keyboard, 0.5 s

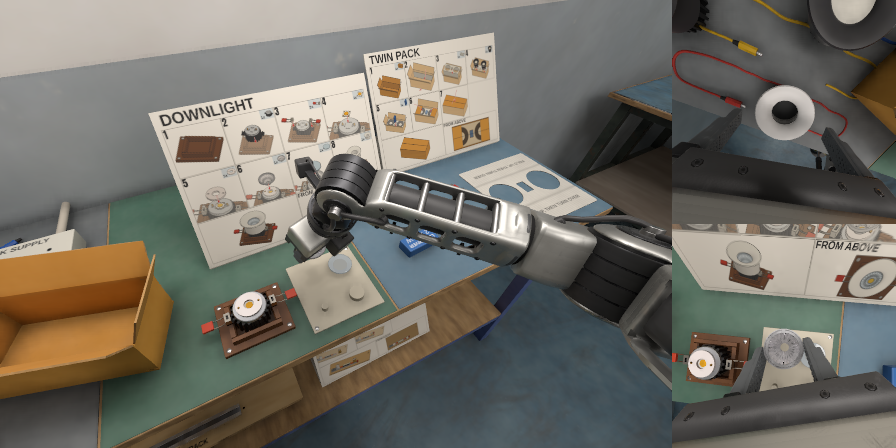R -41 416 348, -25 91 33, 72 -5 69, 51. L -582 419 12, 0 100 0, 81 0 59, 110. Base. Head 6 46. Camera 1306, 0 72 70, 100 0 0

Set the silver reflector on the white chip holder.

R> a46 s92 k2 q5 x3
